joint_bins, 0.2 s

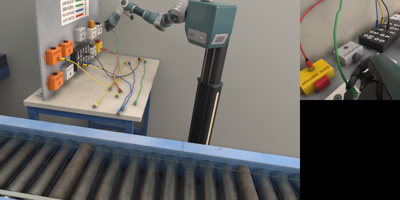R joints -43 59 81 62 83 -79 -138, 198 -819 1080, 35 -71 -61, 56 68 -47, 3, tips 18 34 106, 19 58 109, 7 45 62, -10 43 56, -22 42 51. Torso joints 805. Base. Camera 1139 988 1486, -56 -71 -43, -81 58 9

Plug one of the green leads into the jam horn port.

130 131 126 123 129 129 126 0 128 128 128 128 128 128 128 128 128 128 128 128 128 128 128 128 128 128 128
